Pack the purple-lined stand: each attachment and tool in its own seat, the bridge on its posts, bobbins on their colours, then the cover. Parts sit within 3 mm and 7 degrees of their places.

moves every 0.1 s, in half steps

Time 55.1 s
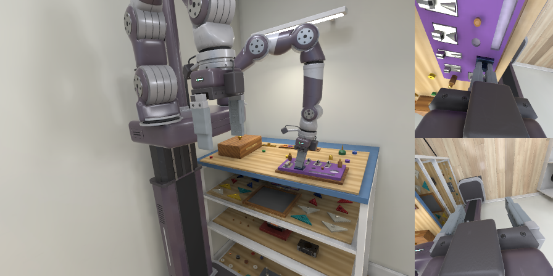C514 R504528344500600500434500425094e475420384 L589593454484598513435500424011e590466448

hold
hold
L497498500
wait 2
L499502501
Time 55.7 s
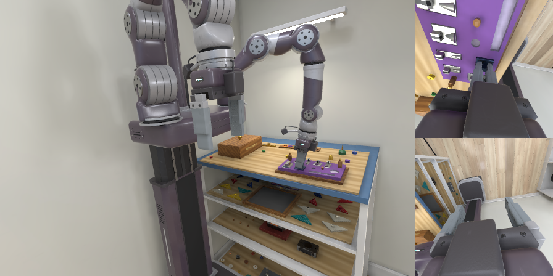C514 R504528344500600500434500425094e475420384 L589593454485598513435500424011e590467448

L499504501501500499510
L499504501501500499509
hold
hold
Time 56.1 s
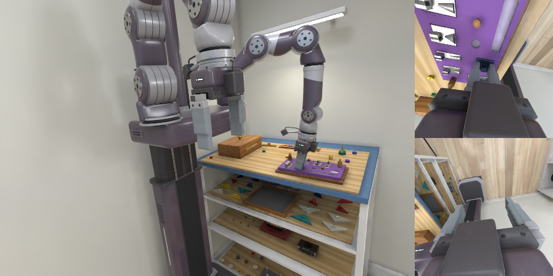C514 R504528344500600500434500425094e475420384 L589594454485598514435501424020e590468448

L499494501
L500474503499494499500
L505452513500484497500
L510444548504462493500
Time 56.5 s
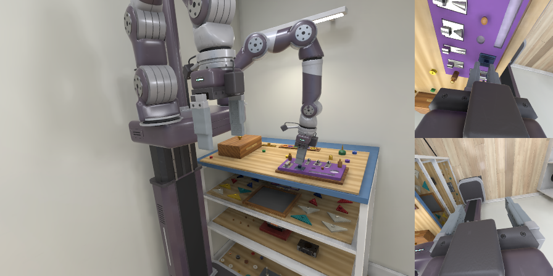C514 R504528344500600500434500425094e475420384 L590588456486598513442502419020e589463450

L514450584505438489530
L518468607505422486500
L517484617507414484500
L515496616507412484500
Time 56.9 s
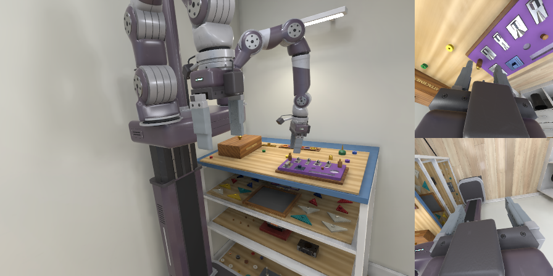C514 R504528345500600500434500425094e475420384 L593582478490599509495509401050e587456469

L514498614505412486500
L508498609504412487500
L503498607502410486500
L501498605501410487500
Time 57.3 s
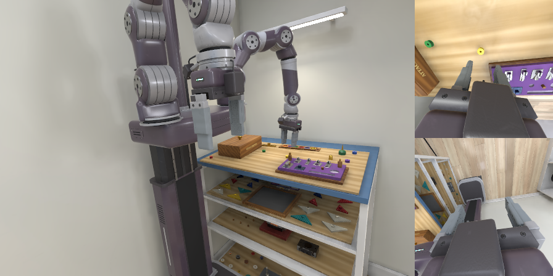C514 R504528345500600500434500425094e475420384 L595582500494600505556507418050e583457489

L499496603500410489500
L496498601501410490500
L493498598500410492500
L493498595497410492500
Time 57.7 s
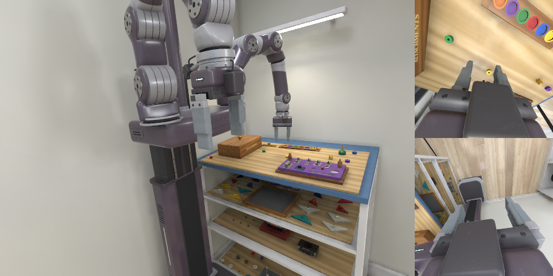C514 R504527345500600500434500425094e475420384 L594582518498600502592503461050e578457506

L490498595495408490500
L488498595496410493500
L486498597494410495500
L485498598493412496500
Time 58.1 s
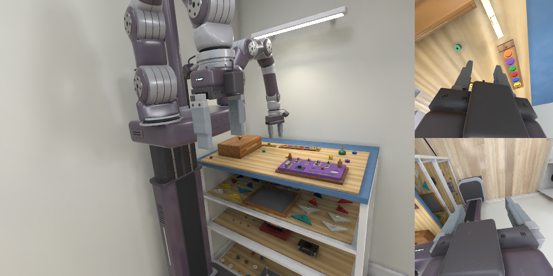C514 R504527345500600500434500425094e475420384 L591582541504600497594497534050e571460519

L482500598493412496500
L482510593493418496500
L484522581493430496500
L489532556494452497500
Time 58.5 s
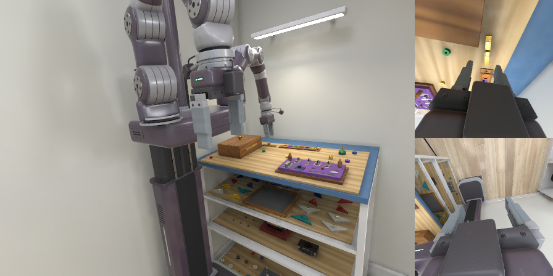C514 R504527345500600500434500425094e475420384 L588585560508599494562499578050e564467531

L492536529497470500500
L496526510500486500500
hold
L500500497
